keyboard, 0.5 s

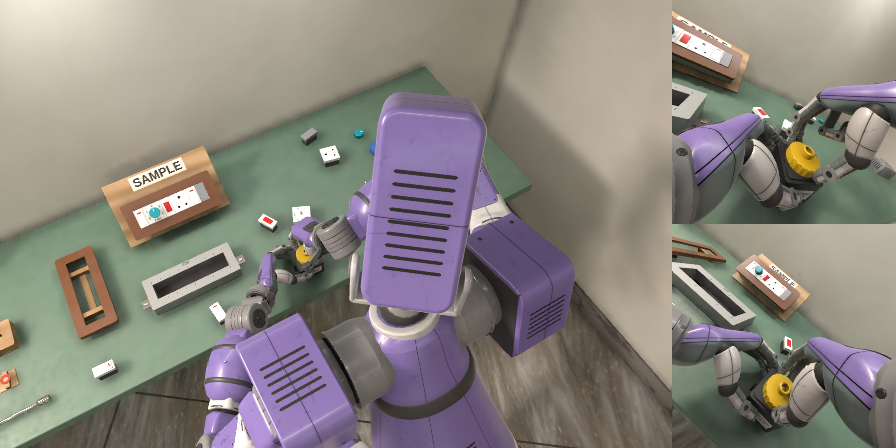R -88 1142 629, 0 100 0, -63 -1 78, 41, tips 11 19 124, 25 75 125, 6 76 126, -10 43 56. L -104 1175 623, 78 45 44, 50 -1 -87, 56, tips 14 -10 124, 21 -80 125, 4 -82 126, -13 -83 121. Base. Camera 1210, -2 85 53, 100 2 0

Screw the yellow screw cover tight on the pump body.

R> r2 z4 thumb -14 -38 12 index 3 17 3 middle 1 23 8 L> a1 r2 s1 z4 thumb -2 32 6 index 0 -19 2 middle -1 -14 3 ring 0 -9 0
